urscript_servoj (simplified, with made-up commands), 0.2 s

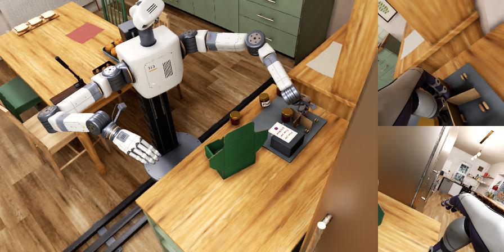R joints 95 78 -75 109 88 -40 24, 590 -301 352, 42 37 -83, 84 19 51, 96, tips 15 -12 123, 21 106 124, 4 106 125, -13 107 122, -28 104 102. L joints 98 40 -120 58 75 -91 121, 635 486 84, 0 2 -100, 21 -98 -2, 0, tips 16 -47 120, 25 -53 125, 4 -47 122, -10 -42 57, -22 -41 52. Torso joints 660. Base. Camera 1327 -473 1288, -60 29 -74, 54 83 -12
right: servoj([1.6542, 1.3561, -1.3038, 1.9016, 1.5368, -0.6964, 0.4244])
right: rq_move(0)
right: set_thumb([0.015, -0.012, 0.123])
right: set_index([0.021, 0.106, 0.124])
right: set_middle([0.004, 0.106, 0.125])
right: set_ring([-0.013, 0.107, 0.122])
right: set_little([-0.028, 0.104, 0.102])
left: servoj([1.7077, 0.7000, -2.0943, 1.0205, 1.3072, -1.5895, 2.1142])
left: rq_move(255)
left: set_thumb([0.016, -0.047, 0.120])
left: set_index([0.025, -0.053, 0.125])
left: set_middle([0.004, -0.047, 0.122])
left: set_ring([-0.010, -0.042, 0.057])
left: set_little([-0.022, -0.041, 0.052])
set_torso([0.660])
set_base([0.000, 0.000, 0.0000])

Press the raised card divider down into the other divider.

right: servoj([1.6564, 1.3570, -1.3023, 1.9026, 1.5382, -0.6989, 0.4246])
left: servoj([1.7634, 0.7488, -2.1191, 1.1231, 1.3294, -1.6061, 2.1474])
left: rq_move(190)
left: set_thumb([0.015, -0.025, 0.123])
left: set_index([0.027, -0.068, 0.127])
left: set_middle([0.004, -0.064, 0.126])
left: set_ring([-0.010, -0.041, 0.062])
left: set_little([-0.021, -0.040, 0.058])
set_base([0.000, 0.000, -0.0001])
